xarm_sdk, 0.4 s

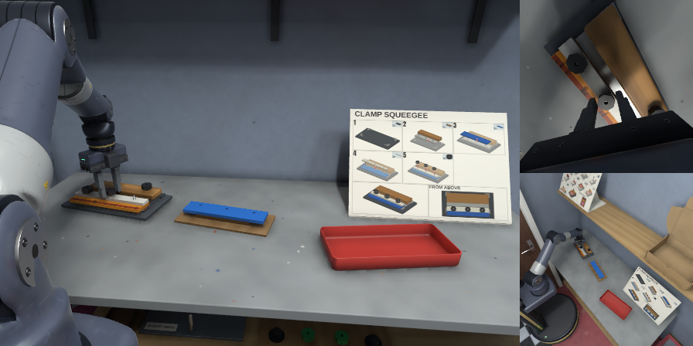R 634 185 56, 0 0 -100, 88 -48 0, 36. Base. Camera -174 -291 458, 92 7 -38, 8 -100 1
arm.set_servo_cartesian([633.6, 184.9, 56.1, -179.9, 0.4, 61.6])
arm.set_gripper_position(279)
base.move(0.0, 0.0, 0.0)

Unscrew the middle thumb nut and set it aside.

arm.set_servo_cartesian([633.1, 185.4, 56.2, -180.2, 0.2, 40.0])
arm.set_gripper_position(201)
base.move(-0.1, -0.1, 0.0)
